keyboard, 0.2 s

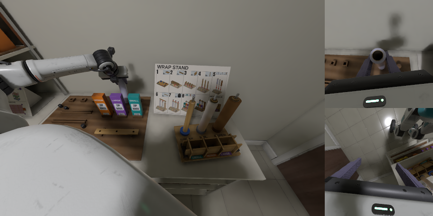R 474 214 -75, 0 100 0, -83 0 56, 128. L -255 365 594, -10 77 63, 99 0 15, 43. Base. Head 34 45. Camera 526, 0 71 71, 100 0 0

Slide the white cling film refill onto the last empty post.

L> r2 x3
